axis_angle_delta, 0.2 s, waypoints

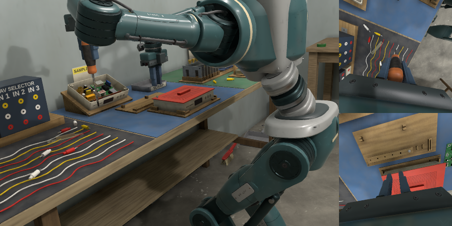R 441 35 94, -1 -1 -100, 1 -100 1, 19. L 397 365 255, -1 -1 -100, -99 -14 1, 29. Base. Camera -394 969 376, 61 -73 -31, -78 -62 -8

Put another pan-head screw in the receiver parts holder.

right position: -2.2 3.1 -0.3; rotation: 0.99 0.15 0.04 0.6
left position: 0.0 0.0 0.0; gripper: 0.0
